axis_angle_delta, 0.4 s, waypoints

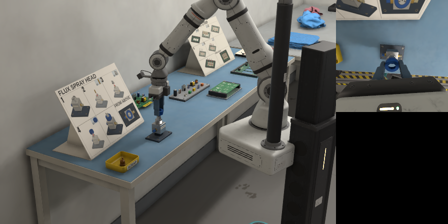R 416 289 120, 0 1 -100, 45 -89 0, 38. Camera -1068 1532 918, 70 -61 -38, -66 -75 0

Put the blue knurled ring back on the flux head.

position: 0.0 0.0 -1.1; rotation: -0.50 0.87 -0.01 8.9; gripper: 0.0
